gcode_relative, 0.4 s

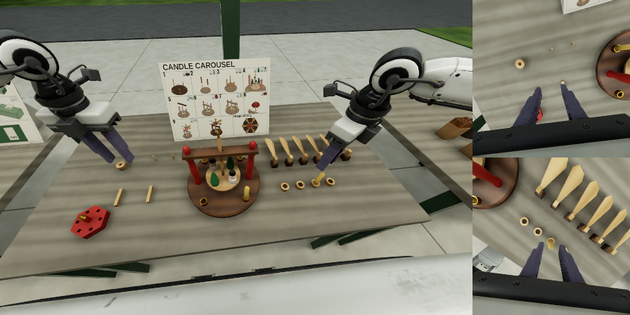R 400 -304 122, 0 1 -100, 51 -86 -1, 36. L 459 299 146, 0 0 -100, -9 -100 0, 45. Base. Head -6 52. Camera 145 -8 501, 62 -6 -78, -10 -100 0

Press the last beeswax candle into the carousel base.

T1 G91 G1 X-9.3 Y-7.0 Z-8.3 A0.2 B-0.2 C0.0 S35.5
